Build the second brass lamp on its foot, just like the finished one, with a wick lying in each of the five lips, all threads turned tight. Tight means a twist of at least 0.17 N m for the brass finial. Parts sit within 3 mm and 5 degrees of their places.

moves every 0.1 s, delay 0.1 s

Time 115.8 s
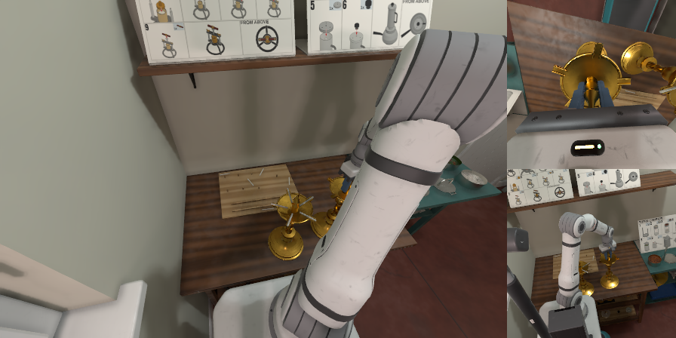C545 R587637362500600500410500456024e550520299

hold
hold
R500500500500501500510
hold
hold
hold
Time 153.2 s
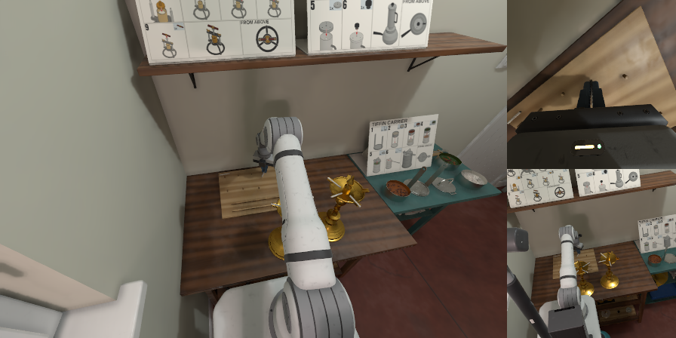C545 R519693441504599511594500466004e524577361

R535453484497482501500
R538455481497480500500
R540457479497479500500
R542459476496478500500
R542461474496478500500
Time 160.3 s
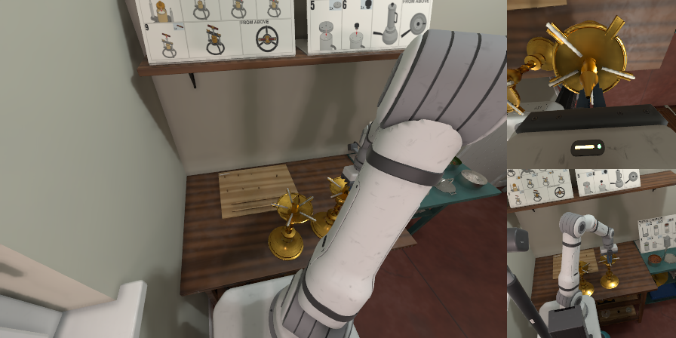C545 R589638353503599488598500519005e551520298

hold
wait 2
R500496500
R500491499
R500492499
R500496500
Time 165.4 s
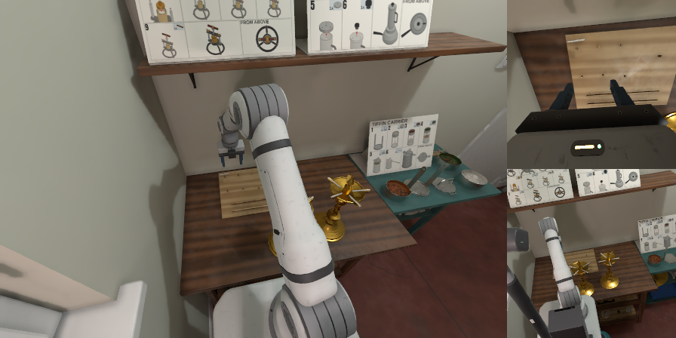C545 R476662421498599512598500519070e505551341

R472549538503500501500
R475547535503500501500
R483538525
R491527515502500500500
R497515508
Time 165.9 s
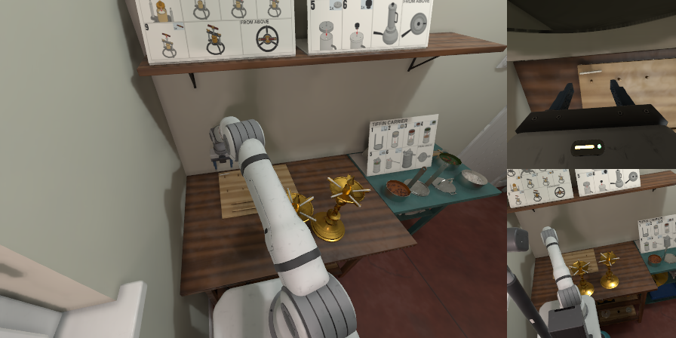C545 R462685438497599515598500519070e496580355

R499507503
R500502501501500501500
hold
hold
hold
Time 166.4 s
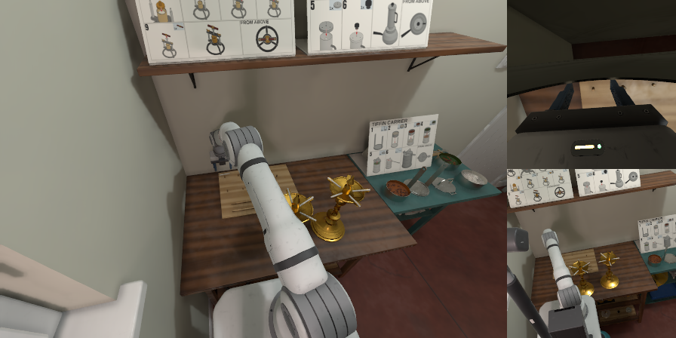C545 R461689440496598517598500519070e495584356

R500509501
R500518502
R500522503
R500518503
R500511501
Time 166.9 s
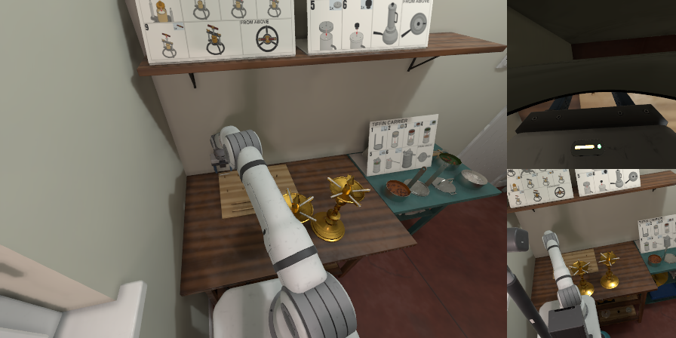C545 R461695441496599517598500519070e495589358

R500505500
hold
hold
hold
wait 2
R501504501
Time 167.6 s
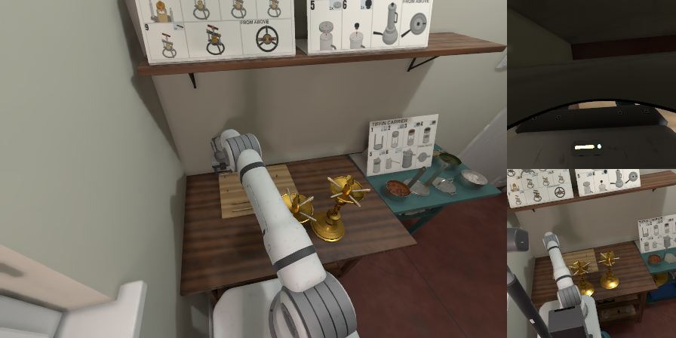C545 R461698442496598517598500519070e494592358

R501508502500499499500
R501508501
hold
R500501500
R500500500500500500474
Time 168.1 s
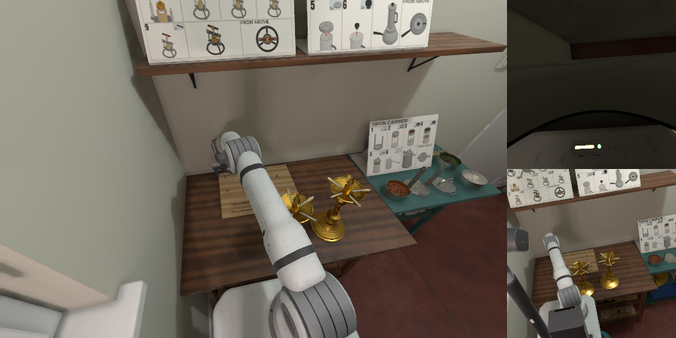C545 R462701442497599517598500520070e494594359

hold
R500500500
hold
hold
hold
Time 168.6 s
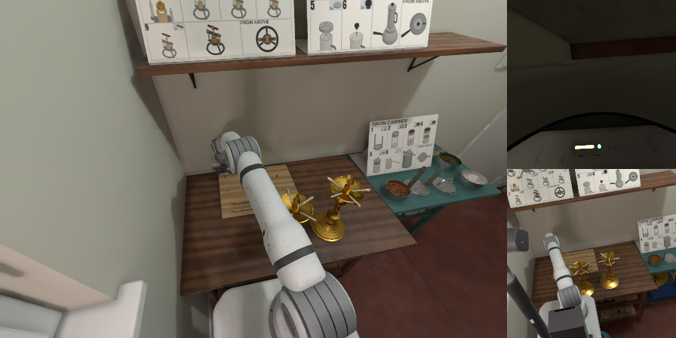C545 R461701442497599517598500520059e494595359

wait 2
R500493500
R500486499
R502481496
R504482491
R509487480
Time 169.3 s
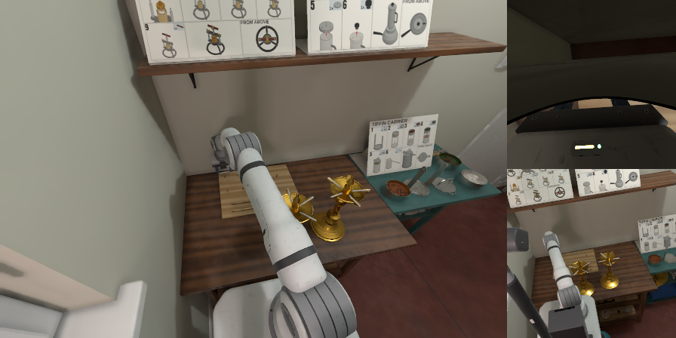C545 R462695441497598517598500520059e495590358

R513494470
R512502472
R508509481
R504513491
R501512497
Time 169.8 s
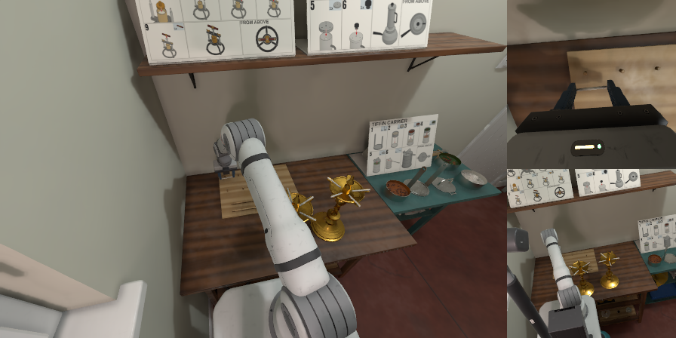C545 R467696430497599517598500520059e496577354

R500512499
R500511500
R500507500
R500502500501500501511
R500500500
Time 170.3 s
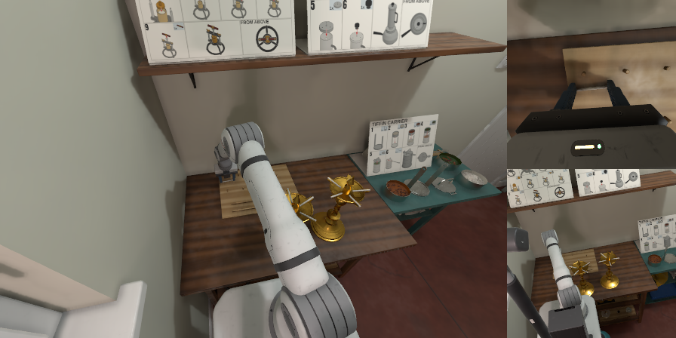C545 R467701429497599517598500520059e496581355

R500500500500500500500
hold
hold
hold
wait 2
R501491500500499500500
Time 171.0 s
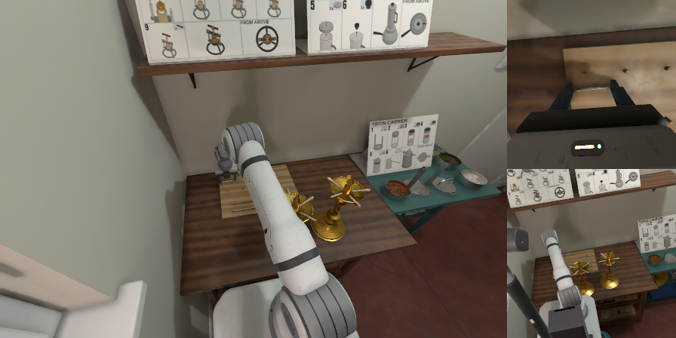C545 R467701429497598517598500520070e496581355

R501481498499496500500
R504471493498488499500
R507466487496479499460
R509463483495471498460
R511464481494466497460
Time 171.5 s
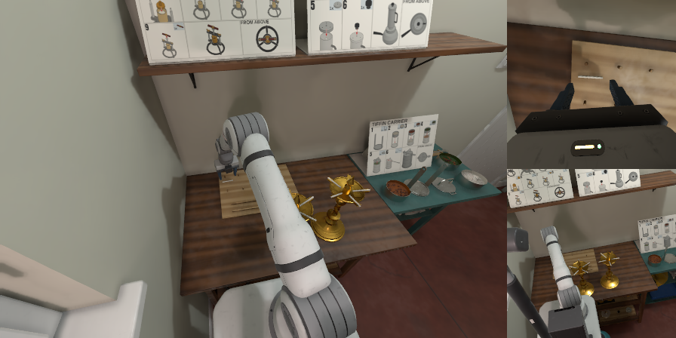C545 R469688426494599512591500541063e498572353

R511468482494464496460
R510472485495464495500
R507482491495464494500
R503493498496464494500
R498508507497464494500
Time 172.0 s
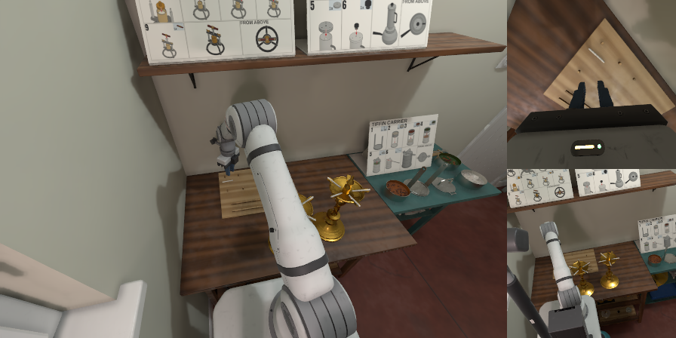C545 R474674419499600501547500588019e502561348

R494520514498465494500
R491528519499466493500
R490529521500469494500
R492524516500476496500
R496516510501484497500
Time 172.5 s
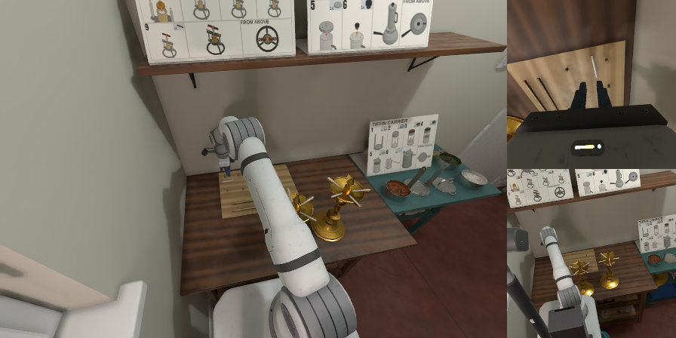C545 R470686427510599501488500599019e496576353

R498508505501492499500
R499503502501497500500
hold
hold
hold
R501506500
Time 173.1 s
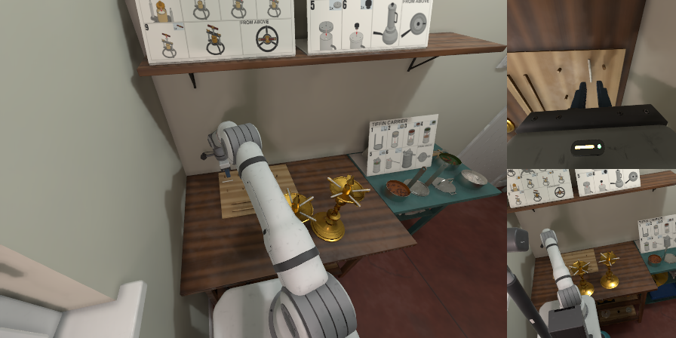C545 R469689429512599503477500597019e494581355

R502513500
R502518500
R502519501
R502519501
R502517500
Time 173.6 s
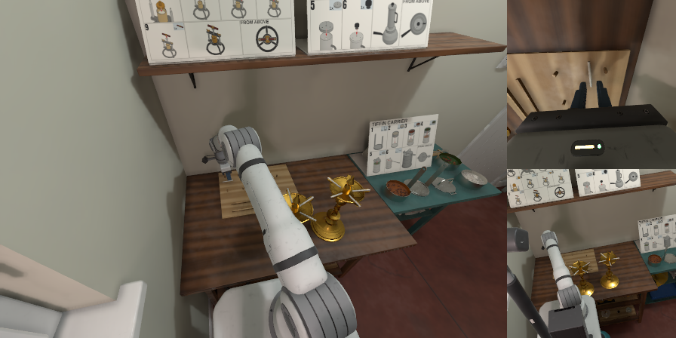C545 R470695429512599503477500597019e494586356

R501510500
R500504500
hold
R500500500
R500500500500500500481
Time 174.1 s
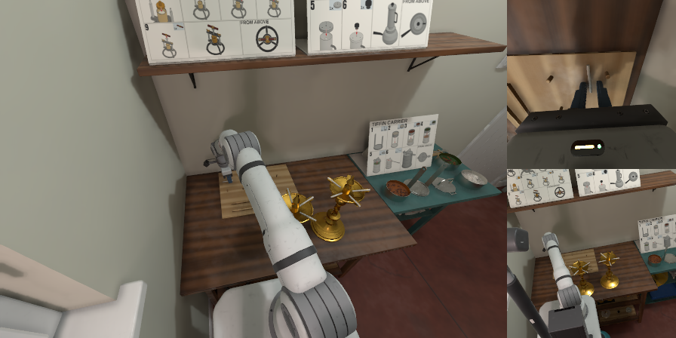C545 R470701429512599503477500597019e494589358

hold
hold
hold
hold
hold
hold
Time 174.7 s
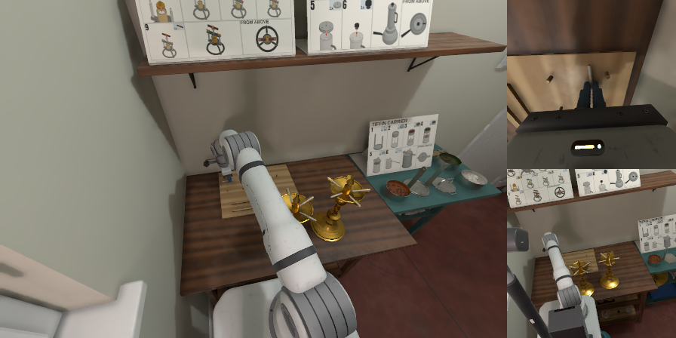C545 R470701429512599503477500597004e494589358

hold
R500490499
R502480499500501500500
R508473496500506500500
R518470493499512501500
R531464489499517502500
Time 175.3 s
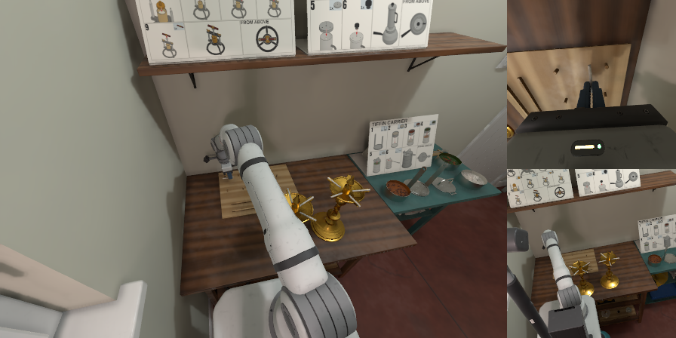C545 R473693428512599502483500598004e495583356

R542460484500521502500
R548459481500524502500
R550461481500525503500
R551463481500526503500
R551463480500526502500
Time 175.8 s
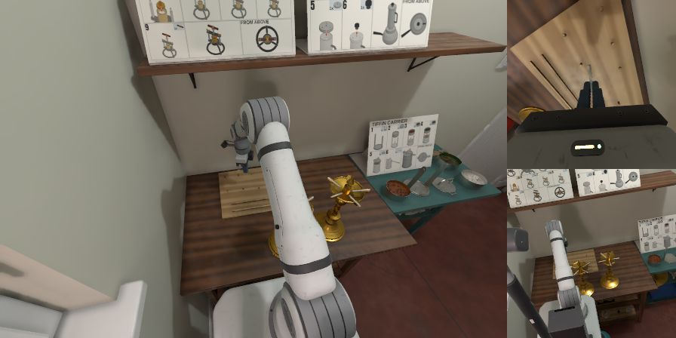C545 R496673420506600499523499597004e509560349

R551464480500526502500
R552465480500527502500
R553466480501528502500
R553466479502528502500
R553467479502528502500
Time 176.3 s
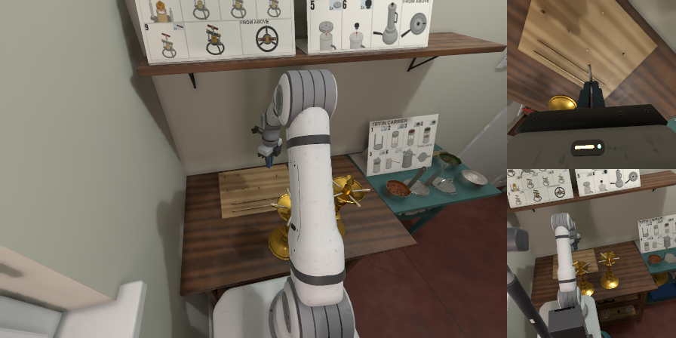C545 R523654409501600500567500574004e526541337

R553469479502528502500
R554470478502528501500
R554470478502528501500
R555472477502527500500
R555474477502527500500
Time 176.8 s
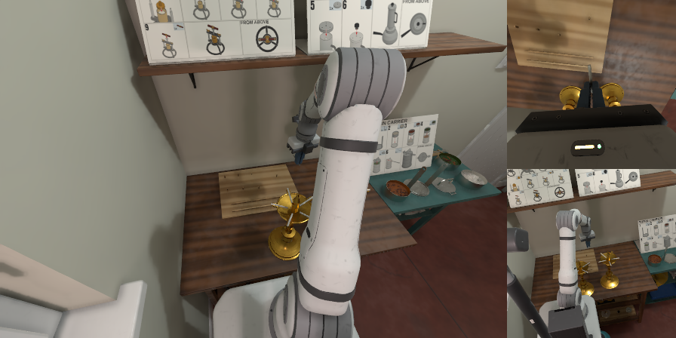C545 R549639399498600504593500536004e540528320

R556476475502527500500
R556478473503527500500
R555483471503526499500
R552489471502525499500
R542500473501521499500
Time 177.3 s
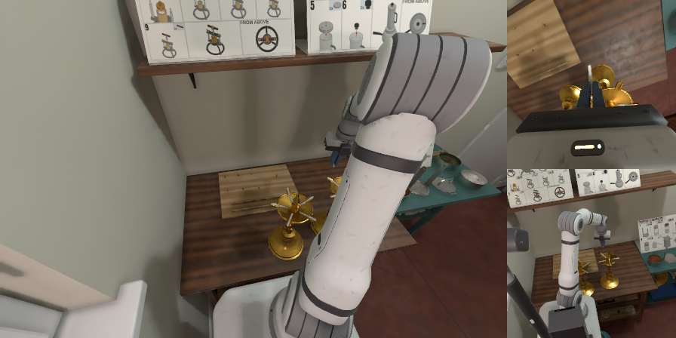C545 R581626383501599510598500482004e547522305

R530510476501517499500
R515516482501512499500
R505516487501508499500
R501511493500504499500
R500505498
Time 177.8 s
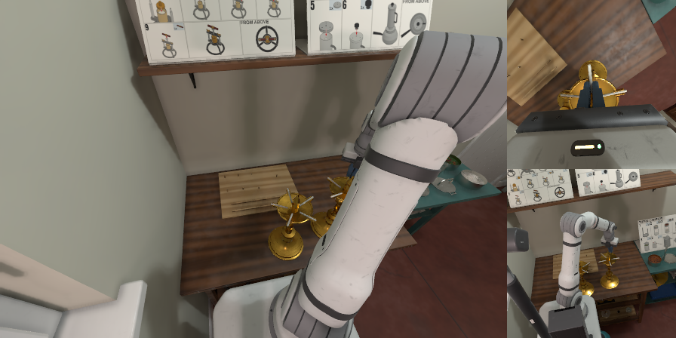C545 R592632373505599511591500459004e551521300

R500501500
hold
hold
R498505496
R497511494501501500500
R497514494
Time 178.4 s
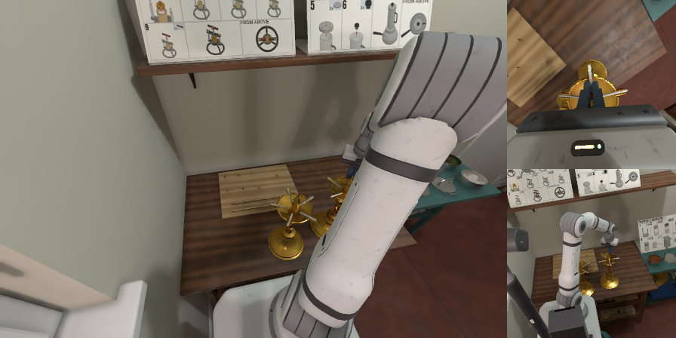C545 R592633372505599511591500458004e551521300

R499513497
R499509498
R500504500500500500510
hold
R500500500
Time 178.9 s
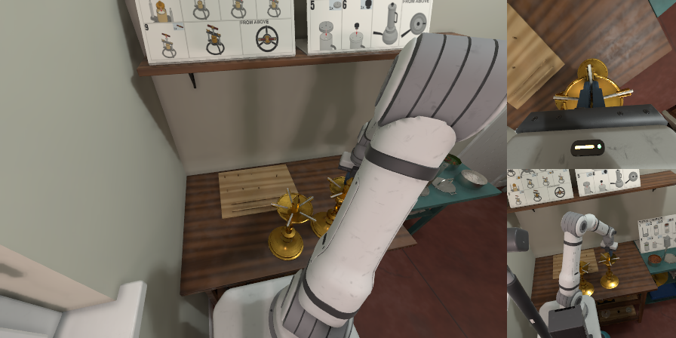C545 R591639371505599512591500458004e552521301

hold
hold
hold
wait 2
R501490502
R502481506499500500500
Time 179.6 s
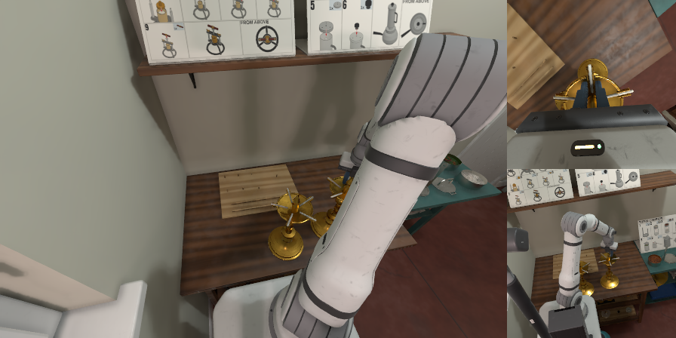C545 R591639371505599512591500458014e552521302

R499476515
R494478524498500501540
R485479531497500502540
R476481533496500502540
R468483522497500501538
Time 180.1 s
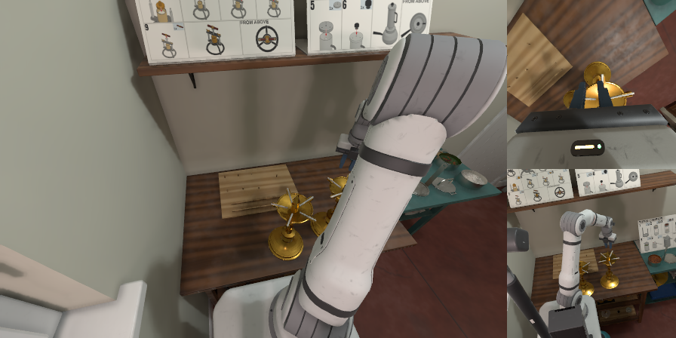C545 R587627382504600508591500457026e550522303

R462485507497500502500
R457485489497500502500
R455485478496500502500
R464487478
R476489485498500501500
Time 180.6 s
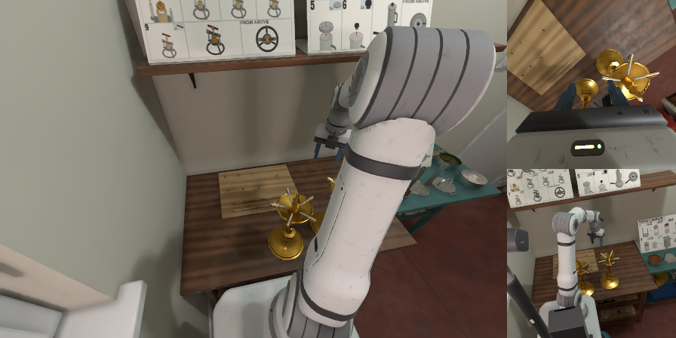C545 R566619380501600502591500457060e543520300

R488494493
R496498498499500501500
hold
R500500500
hold
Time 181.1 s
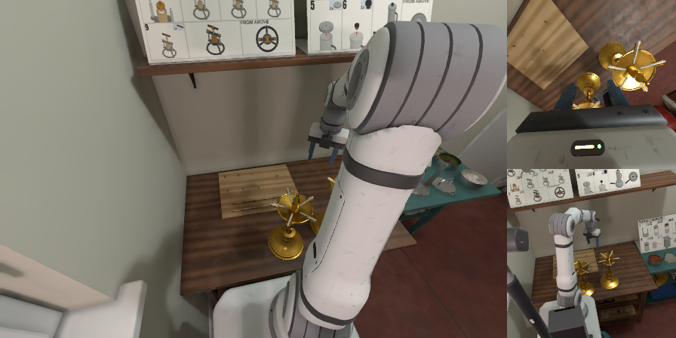C545 R561617377500600500590500457060e540518296

hold
hold
hold
hold
hold
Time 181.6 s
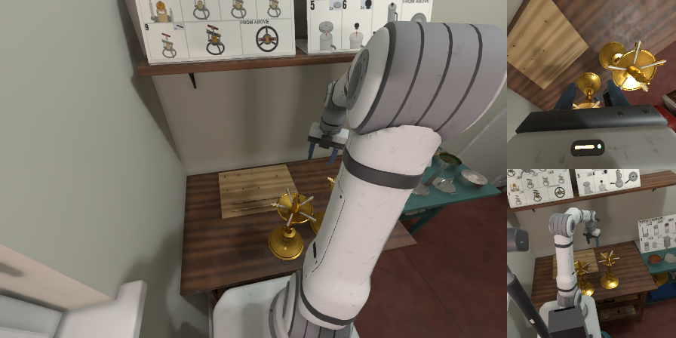C545 R561617377500600500590500457060e540518296

hold
hold
hold
hold
hold
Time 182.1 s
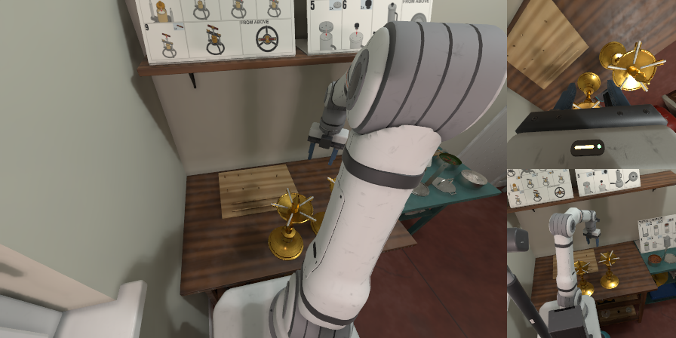C545 R561617377500600500590500457060e540518296

done
